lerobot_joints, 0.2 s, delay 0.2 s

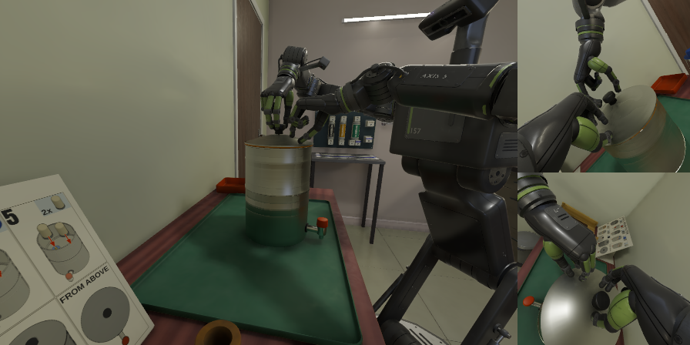R joints 109 46 -91 101 94 -65 19, 512 -133 344, 0 -1 -100, 78 63 -1, 47, tips 15 16 124, 24 77 125, 6 78 125, -10 41 64, -22 39 59. L joints 84 33 -78 115 46 -45 47, 491 -62 315, 32 -39 -86, -56 66 -50, 5, tips 14 -32 124, 16 -60 125, 6 -44 75, -10 -40 66, -22 -39 60. Torso joints 469. Base. Camera 766 503 359, -28 -93 -23, -96 28 1
{"right_j1.pos": 109.3, "right_j2.pos": 46.2, "right_j3.pos": -91.0, "right_j4.pos": 100.9, "right_j5.pos": 94.1, "right_j6.pos": -65.3, "right_j7.pos": 18.6, "right_grip.pos": 48, "right_thumb_x.pos": 15.2, "right_thumb_y.pos": 15.9, "right_thumb_z.pos": 123.9, "right_index_x.pos": 24.2, "right_index_y.pos": 77.2, "right_index_z.pos": 125.2, "right_middle_x.pos": 6.0, "right_middle_y.pos": 77.7, "right_middle_z.pos": 124.9, "right_ring_x.pos": -9.8, "right_ring_y.pos": 40.6, "right_ring_z.pos": 63.9, "right_little_x.pos": -21.7, "right_little_y.pos": 39.2, "right_little_z.pos": 59.3, "left_j1.pos": 83.9, "left_j2.pos": 32.9, "left_j3.pos": -78.1, "left_j4.pos": 114.9, "left_j5.pos": 45.9, "left_j6.pos": -44.6, "left_j7.pos": 46.8, "left_grip.pos": 5, "left_thumb_x.pos": 14.2, "left_thumb_y.pos": -31.9, "left_thumb_z.pos": 124.1, "left_index_x.pos": 15.5, "left_index_y.pos": -60.1, "left_index_z.pos": 125.4, "left_middle_x.pos": 6.4, "left_middle_y.pos": -43.8, "left_middle_z.pos": 74.6, "left_ring_x.pos": -9.7, "left_ring_y.pos": -40.1, "left_ring_z.pos": 65.8, "left_little_x.pos": -21.6, "left_little_y.pos": -39.0, "left_little_z.pos": 59.9, "t1.pos": 469.4, "forward.pos": 0.0, "left.pos": 0.0, "turn_left.pos": 0.0}

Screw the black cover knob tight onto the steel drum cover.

{"right_j1.pos": 102.8, "right_j2.pos": 43.9, "right_j3.pos": -84.3, "right_j4.pos": 88.6, "right_j5.pos": 113.1, "right_j6.pos": -70.4, "right_j7.pos": -24.0, "right_grip.pos": 32, "right_thumb_x.pos": 15.2, "right_thumb_y.pos": 27.9, "right_thumb_z.pos": 123.9, "right_index_x.pos": 24.2, "right_index_y.pos": 65.2, "right_index_z.pos": 125.2, "right_middle_x.pos": 6.0, "right_middle_y.pos": 66.7, "right_middle_z.pos": 124.8, "right_ring_x.pos": -9.8, "right_ring_y.pos": 40.6, "right_ring_z.pos": 65.9, "right_little_x.pos": -21.6, "right_little_y.pos": 38.7, "right_little_z.pos": 58.6, "left_j1.pos": 83.6, "left_j2.pos": 32.8, "left_j3.pos": -78.2, "left_j4.pos": 114.8, "left_j5.pos": 45.5, "left_j6.pos": -44.6, "left_j7.pos": 46.9, "left_grip.pos": 8, "left_thumb_x.pos": 15.2, "left_thumb_y.pos": -29.9, "left_thumb_z.pos": 125.1, "left_index_x.pos": 15.2, "left_index_y.pos": -60.5, "left_index_z.pos": 125.5, "left_middle_x.pos": 6.4, "left_middle_y.pos": -43.6, "left_middle_z.pos": 74.2, "left_ring_x.pos": -9.8, "left_ring_y.pos": -40.1, "left_ring_z.pos": 65.9, "left_little_x.pos": -21.5, "left_little_y.pos": -39.0, "left_little_z.pos": 60.0, "t1.pos": 470.0, "forward.pos": 0.0, "left.pos": -0.1, "turn_left.pos": 0.0}
